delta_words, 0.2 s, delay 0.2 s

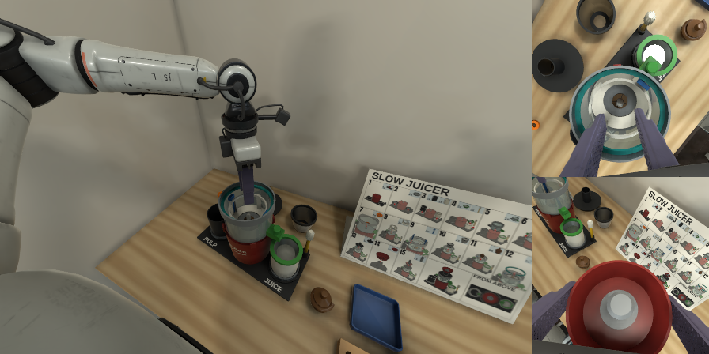R 347 176 -9, -12 82 56, 98 0 22, 123. L -49 323 339, 0 100 0, 29 0 -96, 41. Base. Camera 584, 0 62 78, 100 0 0

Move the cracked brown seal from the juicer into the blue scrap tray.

R right 0 close 10 L down 12 tipaway 0 B500500500
